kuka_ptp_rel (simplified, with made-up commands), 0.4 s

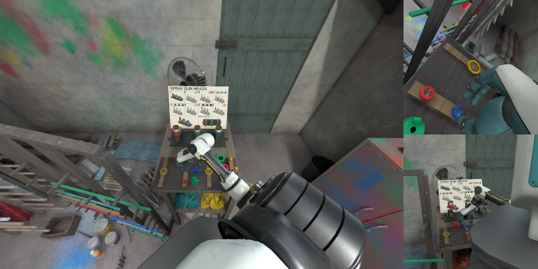R joints 3 21 107 46 -81 -41, 423 -246 869, 0 0 -100, 65 76 0, 24, tips 15 27 124, 24 66 125, 6 66 125, -10 40 66, -22 39 60. Torso joints 433. Base. Head -40 45. Camera 54 -56 1538, 54 -45 -71, -64 -77 0

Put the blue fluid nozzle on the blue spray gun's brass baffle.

PTP_REL {A1 0.20, A2 -0.05, A3 -0.29, A4 -0.01, A5 0.01, A6 -0.13}
GRIP(24.7)
